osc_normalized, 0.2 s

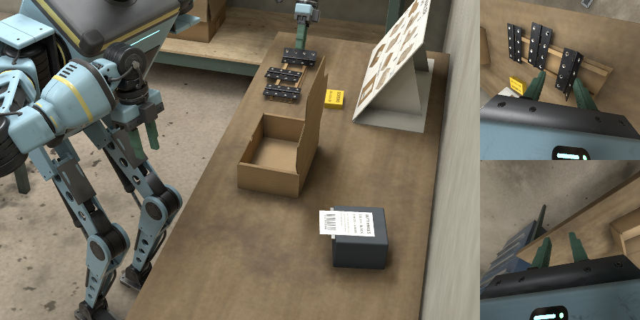R 414 -214 174, 20 0 -98, 0 100 0, 35. L 290 565 61, 21 -48 -86, -36 78 -52, 54. Base. Camera 1385 -1112 1119, -50 63 -60, 78 62 0

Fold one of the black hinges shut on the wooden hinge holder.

[0.000, 0.000, 0.000, 0.000, 0.000, 0.000, 0.36, 0.050, -0.111, -0.010, 0.198, 0.098, 0.000, 0.01, 0.000, 0.000, 0.000]
